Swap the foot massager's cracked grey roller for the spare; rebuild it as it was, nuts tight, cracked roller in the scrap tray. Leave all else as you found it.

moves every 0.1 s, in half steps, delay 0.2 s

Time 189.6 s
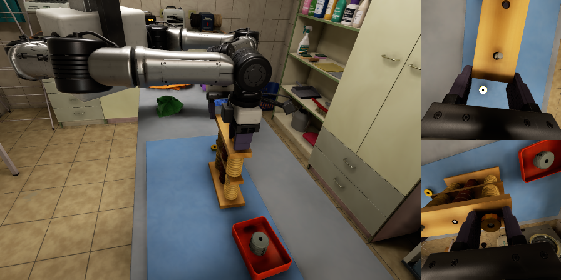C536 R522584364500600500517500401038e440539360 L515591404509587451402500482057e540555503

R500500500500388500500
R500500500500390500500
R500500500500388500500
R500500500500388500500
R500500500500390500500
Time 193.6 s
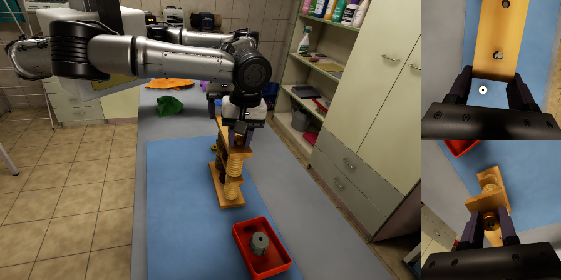C536 R522584365500600500401500510027e441534362 L515591404509587451402500482057e540555503

R500500498500616500500
R500500498500608500511
R500500498500572500500
R500500500500532500500
hold
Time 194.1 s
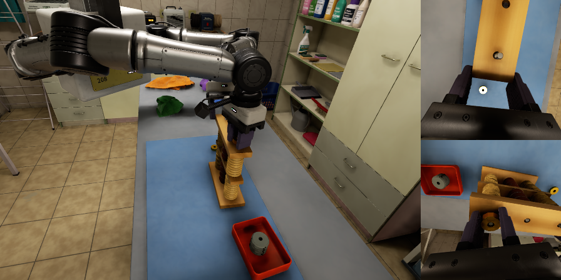C536 R522584365500600500456500590027e441531364 L515591404509587451402500482057e540555503

hold
hold
hold
hold
hold
R500500500500454500500
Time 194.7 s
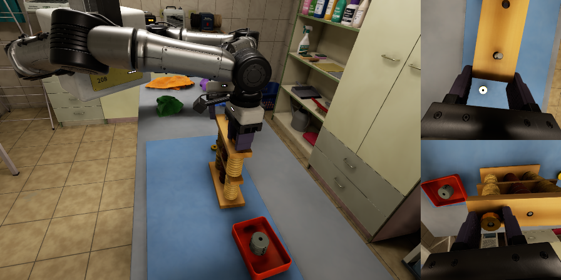C536 R522584365500600500469500595038e441531364 L515591404509587451402500482057e540555503

R500500500500408500500
R500500498500386500500
R500500498500384500500
R500500500500384500500
R500500500500386500500
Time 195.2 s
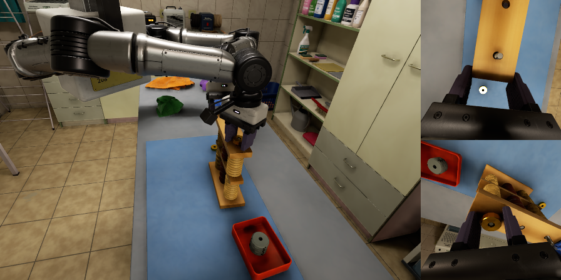C536 R522584364500600500419500559038e441533363 L515591404509587451402500482057e540555503

R500500500500384498500
R500500500500384498500
R500500500500384500500
R500502500500386500500e502504500
R500500502500386500500
